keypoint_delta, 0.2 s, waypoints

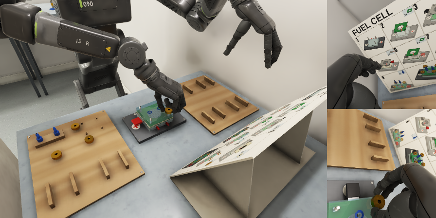R 28 386 468, 1 100 0, 100 -1 -2, 20, tips 15 29 124, 24 63 126, 6 66 125, -10 40 66, -22 39 59. L 242 211 489, -1 100 0, -80 0 59, 96, tips 15 12 123, 21 -106 124, 4 -106 125, -13 -107 122, -28 -105 102. Base. Camera 446, 2 64 77, 100 -3 0

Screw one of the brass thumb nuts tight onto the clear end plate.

R500501500518500507480501495t502517495i498492497m499490497r500500498l501500498 L500500500t500500500i500500500r500501500l500500500 B500500500
